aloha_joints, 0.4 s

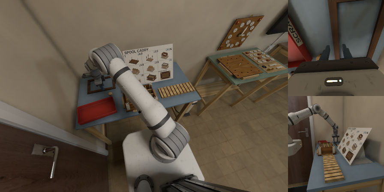R joints -30 56 74 0 50 -61, 632 326 42, -1 0 -100, 100 1 -1, 40. Torso joints 538. Base. Camera -7 132 738, 54 -15 -83, -26 -97 0
[-0.519, 0.985, 1.294, -0.001, 0.870, -1.066, 0.37, 0.538, 0.000, 0.000, 0.000]

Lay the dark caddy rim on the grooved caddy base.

[-0.519, 0.991, 1.296, -0.001, 0.860, -1.064, 0.37, 0.538, 0.000, 0.000, 0.000]
